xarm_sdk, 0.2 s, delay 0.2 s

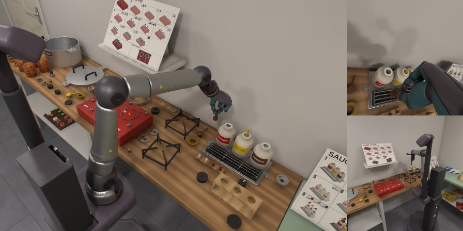R 580 -171 270, 0 0 -100, 82 -57 0, 0, tips 17 34 124, 16 55 126, 6 45 63, -10 43 56, -22 42 51. Base. Camera -200 -519 942, 60 46 -65, 64 -77 5
arm.set_servo_cartesian([580.0, -170.8, 270.2, -179.8, -0.1, 54.9])
arm.set_gripper_position(4)
arm.move_thumb(17.3, 34.4, 124.1)
arm.move_index(16.1, 54.7, 125.6)
arm.move_middle(6.3, 45.1, 63.1)
arm.move_ring(-10.3, 43.1, 55.8)
arm.move_little(-22.0, 41.6, 50.7)
base.move(0.0, 0.0, 0.0)

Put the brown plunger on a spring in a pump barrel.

arm.set_servo_cartesian([634.6, -297.3, 251.3, -179.9, 0.2, 49.7])
arm.set_gripper_position(0)
arm.move_thumb(19.3, 57.4, 115.1)
arm.move_index(20.3, 31.7, 115.2)
arm.move_middle(6.3, 45.1, 63.0)
arm.move_ring(-10.6, 42.6, 55.5)
arm.move_little(-21.5, 41.6, 50.6)
